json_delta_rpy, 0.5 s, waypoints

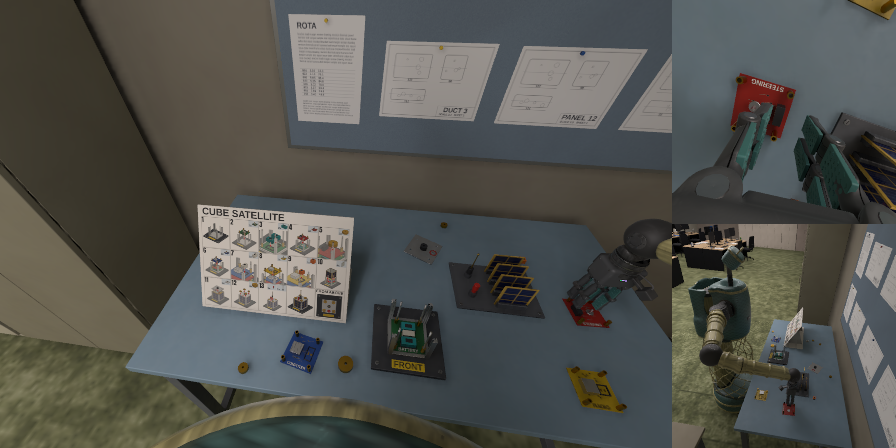R 738 -499 72, -1 1 -100, -21 98 1, 39. Base. Camera 130 23 746, 70 22 -68, 30 -95 0

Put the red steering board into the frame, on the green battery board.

{"arm": {"position": {"x": 4.7, "y": -6.2, "z": -4.1}, "rotation": {"roll": -0.3, "pitch": -0.4, "yaw": 0.0}}, "base": {"forward": 0.1, "left": 0.0, "turn_left": 0.0}}
